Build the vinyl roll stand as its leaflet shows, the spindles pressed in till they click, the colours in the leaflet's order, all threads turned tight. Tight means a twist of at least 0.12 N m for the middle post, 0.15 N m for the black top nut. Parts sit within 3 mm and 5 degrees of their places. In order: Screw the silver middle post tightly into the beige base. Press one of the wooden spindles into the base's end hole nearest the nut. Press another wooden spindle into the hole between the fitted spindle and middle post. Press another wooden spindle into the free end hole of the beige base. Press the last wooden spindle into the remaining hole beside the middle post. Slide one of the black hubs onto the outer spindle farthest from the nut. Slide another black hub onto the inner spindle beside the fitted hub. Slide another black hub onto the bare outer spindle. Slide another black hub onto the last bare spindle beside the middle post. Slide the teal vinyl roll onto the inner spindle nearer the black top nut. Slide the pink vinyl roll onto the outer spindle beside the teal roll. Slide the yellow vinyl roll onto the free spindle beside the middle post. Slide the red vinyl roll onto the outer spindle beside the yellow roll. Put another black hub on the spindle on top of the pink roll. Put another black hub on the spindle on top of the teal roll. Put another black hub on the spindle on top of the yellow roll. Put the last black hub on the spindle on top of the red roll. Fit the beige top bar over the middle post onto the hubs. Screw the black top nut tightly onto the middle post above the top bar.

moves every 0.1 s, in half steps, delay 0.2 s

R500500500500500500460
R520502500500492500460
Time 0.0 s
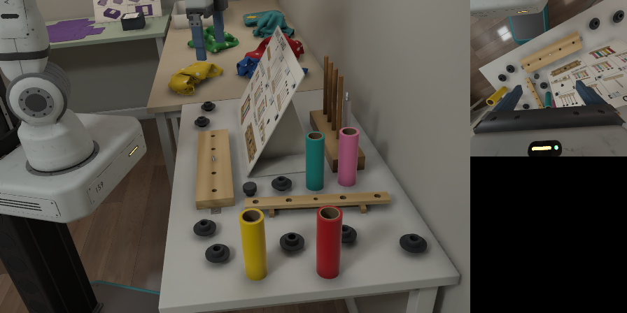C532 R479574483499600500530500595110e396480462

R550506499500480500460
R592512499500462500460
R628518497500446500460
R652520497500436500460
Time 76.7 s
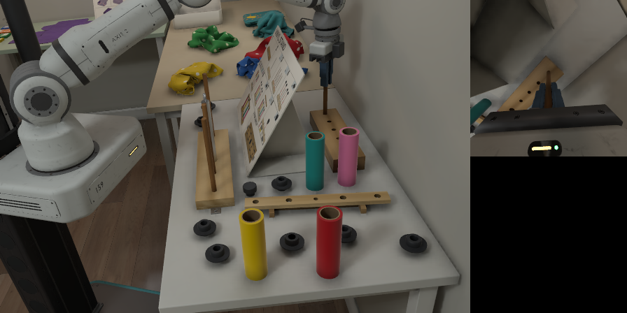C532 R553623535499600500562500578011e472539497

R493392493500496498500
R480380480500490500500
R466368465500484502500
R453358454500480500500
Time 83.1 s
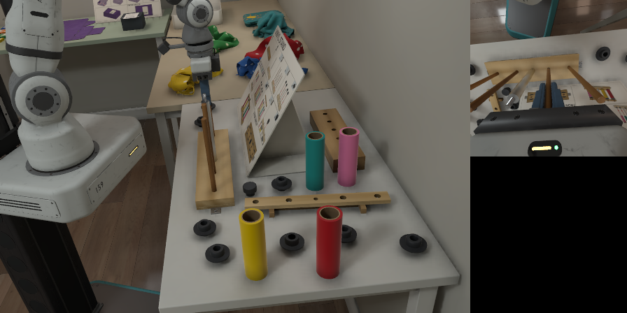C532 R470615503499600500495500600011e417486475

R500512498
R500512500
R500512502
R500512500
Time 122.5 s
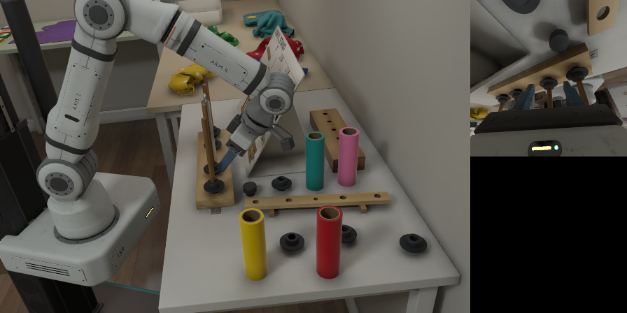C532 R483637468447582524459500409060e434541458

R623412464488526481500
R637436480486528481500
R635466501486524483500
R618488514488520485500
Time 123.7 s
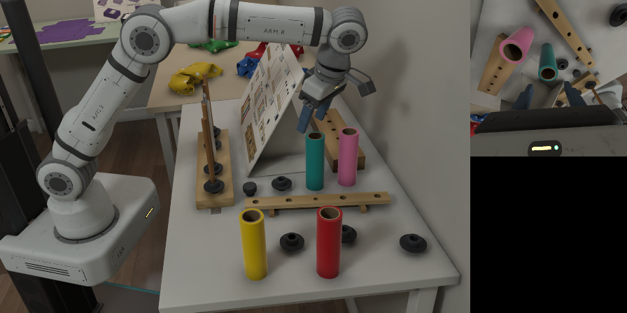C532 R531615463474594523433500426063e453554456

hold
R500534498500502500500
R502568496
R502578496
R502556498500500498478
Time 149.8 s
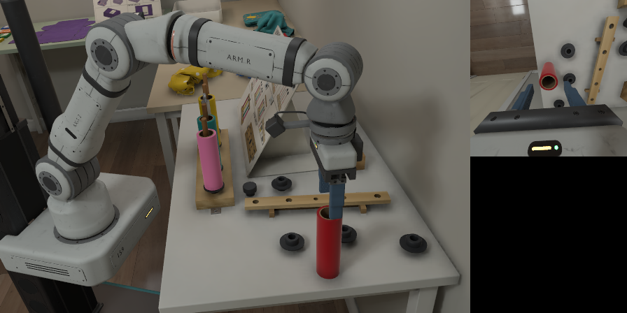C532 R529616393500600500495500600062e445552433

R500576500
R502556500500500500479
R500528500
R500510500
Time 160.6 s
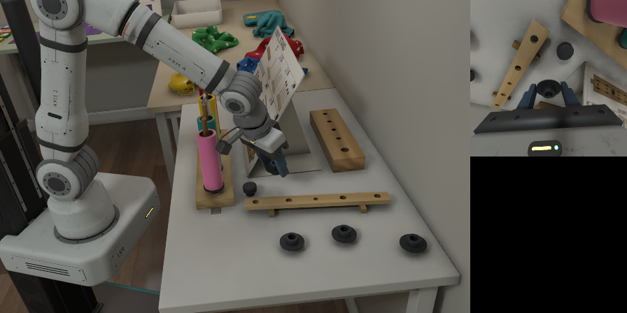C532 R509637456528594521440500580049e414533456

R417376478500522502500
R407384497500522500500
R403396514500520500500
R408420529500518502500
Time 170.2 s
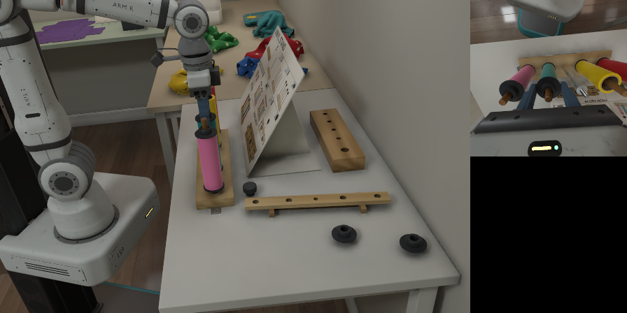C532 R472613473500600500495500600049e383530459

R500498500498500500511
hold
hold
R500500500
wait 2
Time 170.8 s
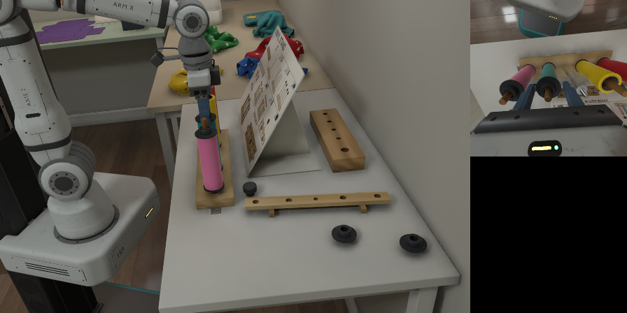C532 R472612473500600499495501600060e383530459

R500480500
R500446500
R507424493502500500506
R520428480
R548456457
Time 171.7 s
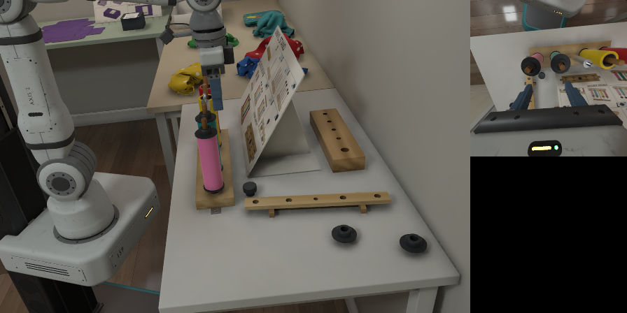C532 R484599463499600501494499600066e389530460

R607576403
R605586405500498498500
R603590407
R601592409498496498500
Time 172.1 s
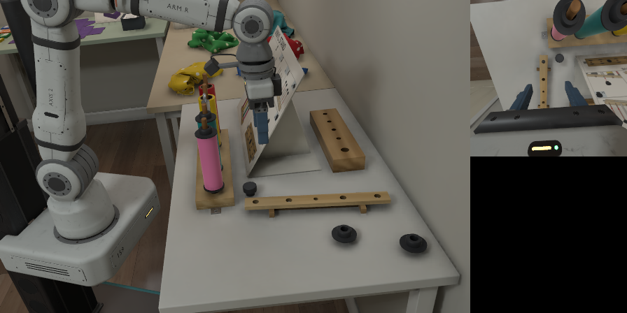C532 R506612444499600500493500600066e413533457

R601592409
R596588414
R587580421500498498500
R570564439
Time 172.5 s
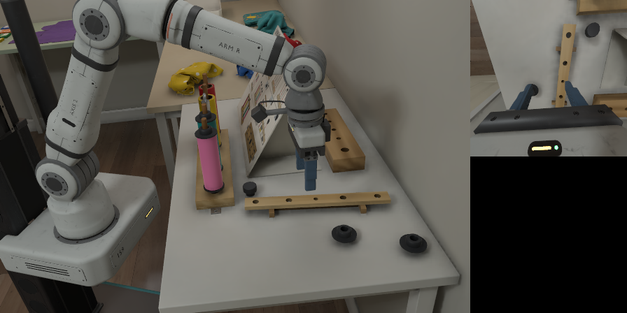C532 R526630426499600500491500600066e437543449

R550546457
R532528475
R517516484
R509508491
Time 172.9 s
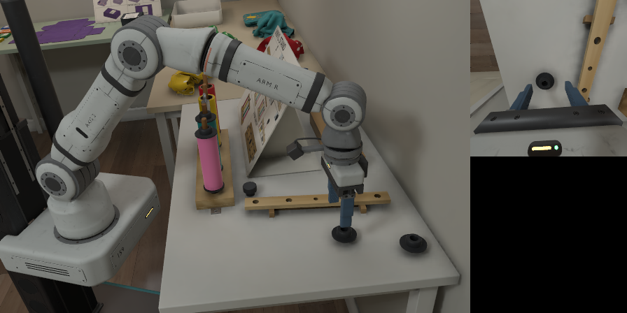C532 R539642415500600500490500599066e453556441

hold
hold
hold
hold
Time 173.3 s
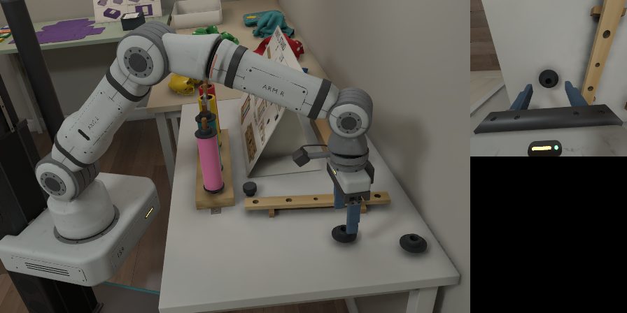C532 R541644413500600500490500600066e455559439

hold
R500528500
R500554500
R500562500
R500546500500500500479
R498524500
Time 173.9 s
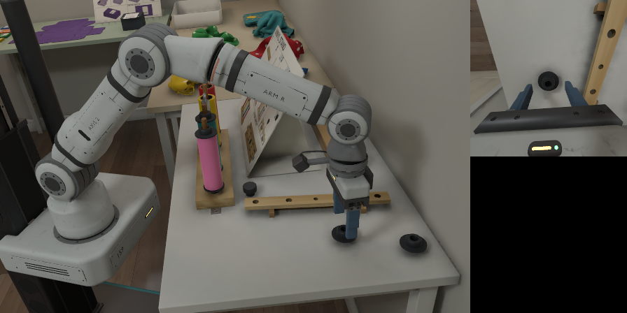C532 R541649413500600500490500600066e457560439

R500510500
hold
hold
hold
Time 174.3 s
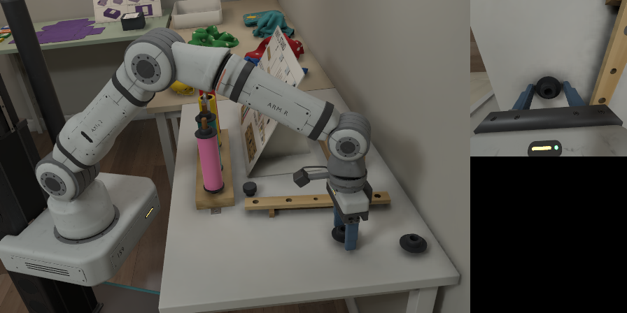C532 R541655413500600500490500600056e458562438

R498494500
R495468507500500500495
R486438518
R463422550
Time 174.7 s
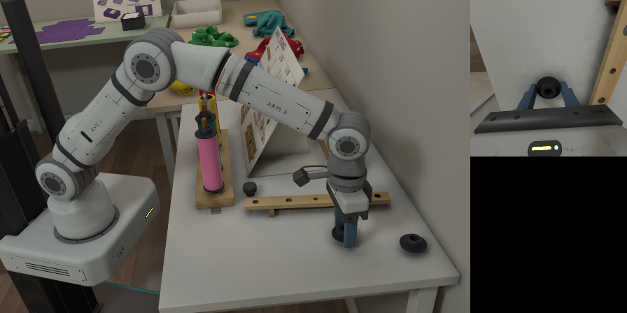C532 R541654413500600500490500600049e458561438

R440424580
R422424602500502500500
R417424611
R415424613500502502500
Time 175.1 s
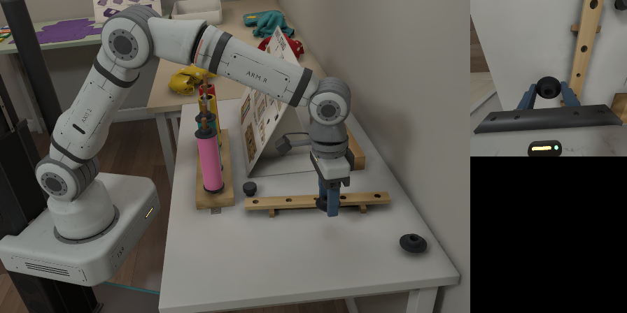C532 R532640424501600500490500600048e449552444

R415424615
R415424613502502502500
R413424613
R413424613
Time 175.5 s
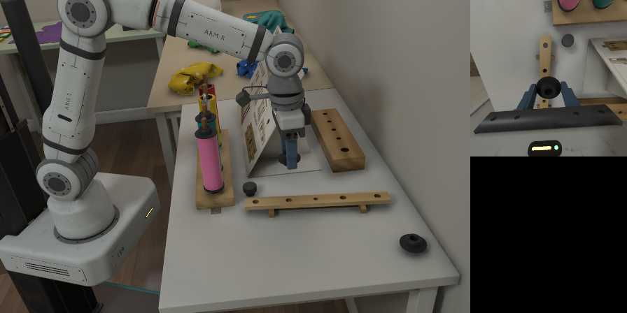C532 R515625447500600499491501600048e429539455

R415424615500502502500
R415426615
R413430617
R411432617502502500500
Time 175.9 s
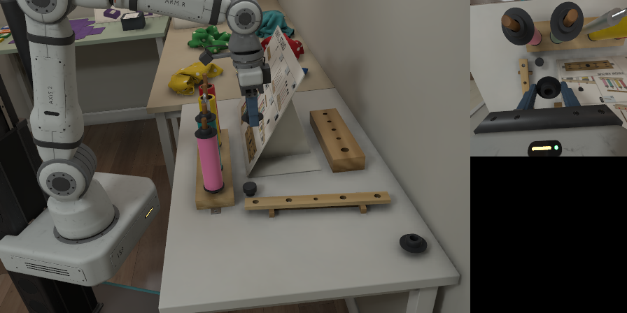C532 R497609469500600499493501600048e409532461

R413436617
R422448606
R433462591502502502500
R454490563
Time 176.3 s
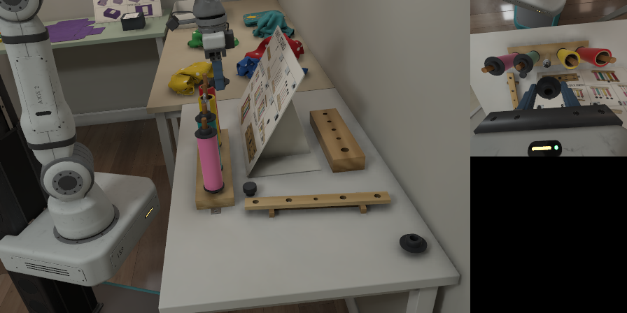C532 R479596492501600499494501600048e393530462

R474514537
R492524517
R497518506
hold
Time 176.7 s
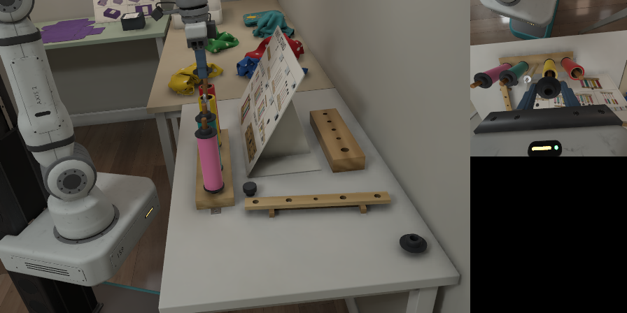C532 R471596503500600500495500600048e388530460

hold
hold
R500510500
R500522500
R500528500500500498500
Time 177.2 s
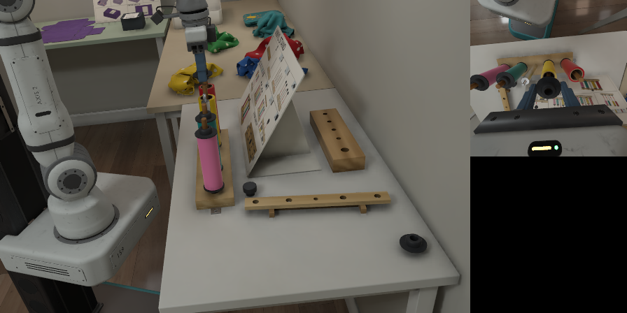C532 R471597503500600500495500600048e388530460

R502528500
R500540500
R502554500
R500552500
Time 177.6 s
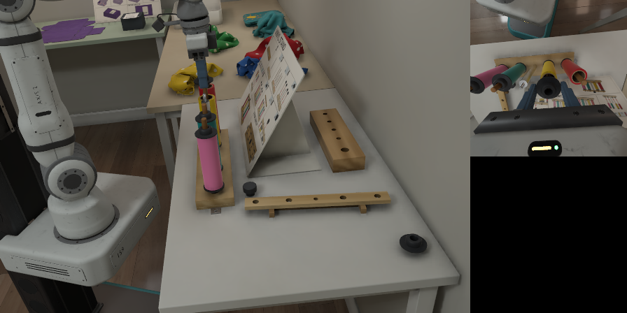C532 R471602503501600500495500600048e388530460

R500538500
R500518500
R500506500
hold
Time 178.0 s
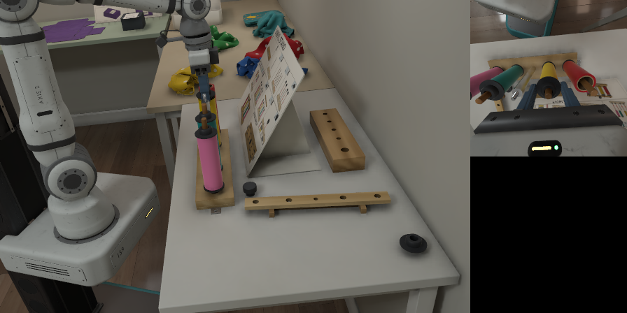C532 R471612503501600500495500600048e390530461

hold
R500500500498500500512
hold
R500500500500500500500
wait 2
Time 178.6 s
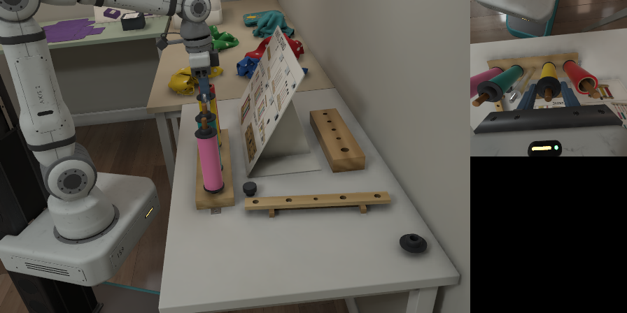C532 R471612503501600499495501600049e391530461

hold
R500480500
R500446500
R509422491500500500506
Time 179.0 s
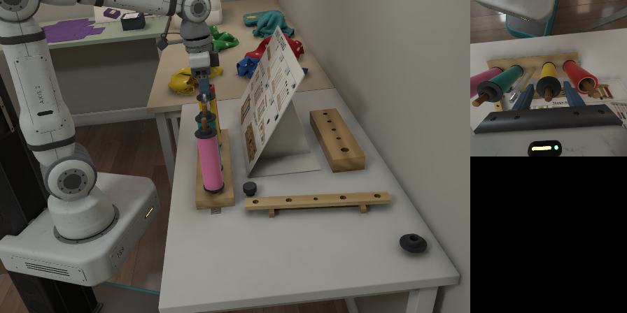C532 R471612503501600500495500600060e390530461

R525422473500500498500
R555440444
R584464413500498496500
R604486393500498496500
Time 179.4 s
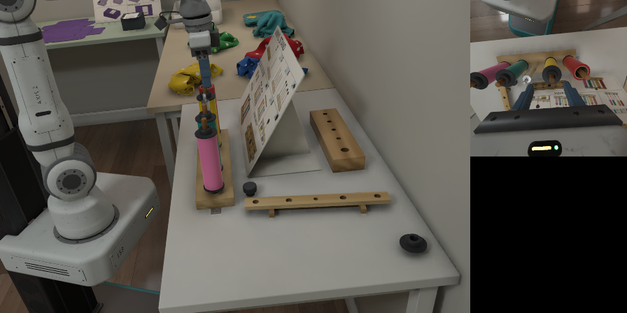C532 R474598500502600500495500600065e389530461

R611504386500498496500
R611518386499500494500
R609532387499498494500
R607546389499498494500
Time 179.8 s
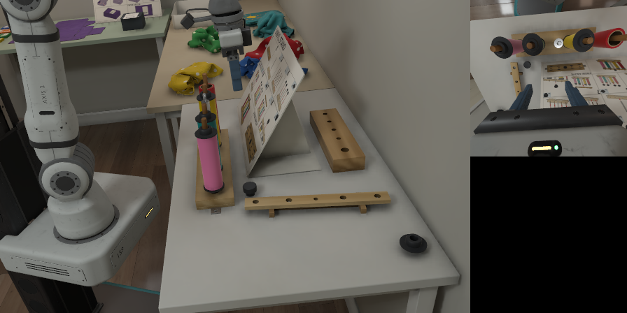C532 R495596480504600501493500600066e399531462

R606558393499498494500
R604568395499500494500
R600570398499500492500
R600572398
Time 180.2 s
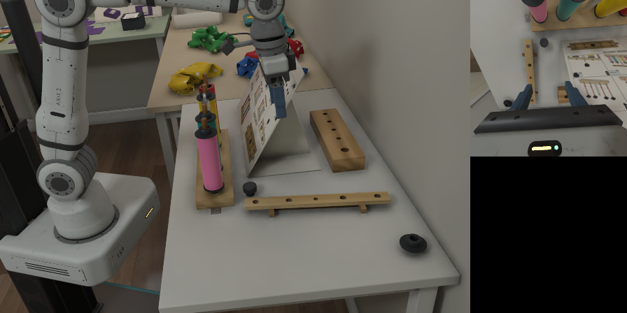C532 R516605458507600501492499600066e417534460

R602572397497498494500
R602574397497498494500
R602574397499498492500
R600572398
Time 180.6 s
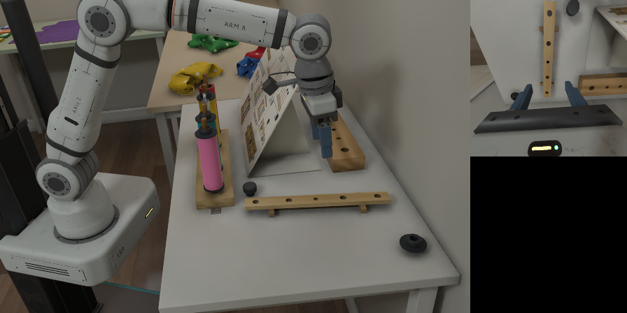C532 R537619438510599501492500600066e437543453

R602572397499498494500
R597570404499498494500
R586562413499500494500
R567550431499500494500
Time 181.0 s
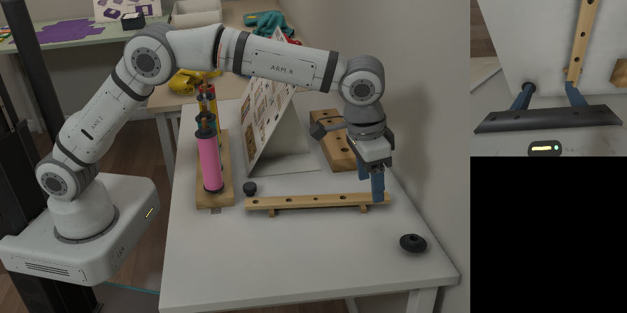C532 R557633417514599502490500600066e457560442

R550536453
R531522473
R519510484
R509504491500500498500
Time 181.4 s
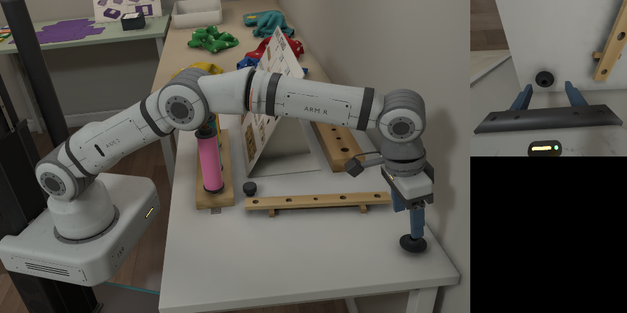C532 R570642405516599502490500600066e471580433

hold
R500500500
hold
hold
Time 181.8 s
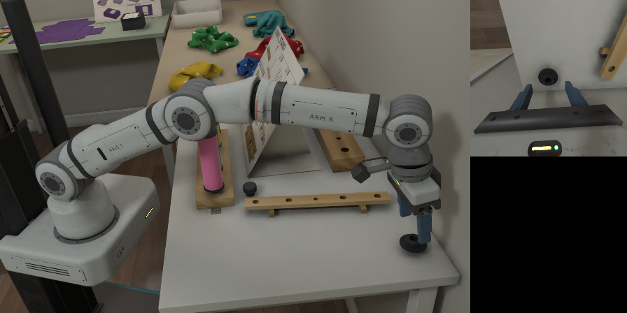C532 R572643403517598502490500600066e473585431

R500528500
R502554500
R502564500
R502546500500500500479
R500524500
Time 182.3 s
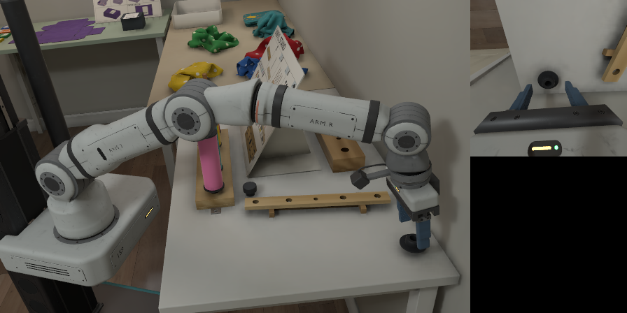C532 R572649403517599502490500600066e473586431

hold
hold
hold
R500498500500500500495
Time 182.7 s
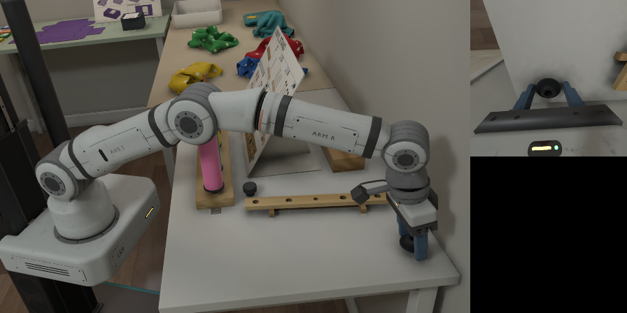C532 R572655403517599502490500600054e474587431

R498494500
R492470503
R483442510
R450426527
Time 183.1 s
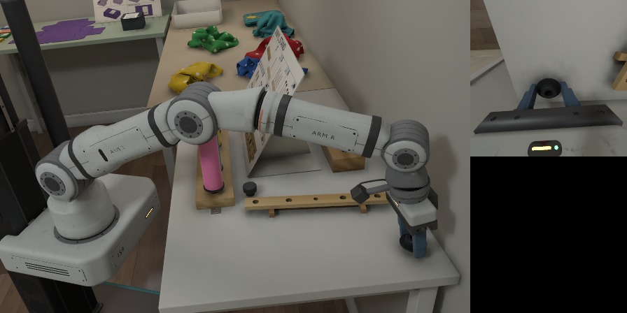C532 R572654403517599502490500600048e474587431

R416428549
R390428565500502500500
R385430574
R386436582
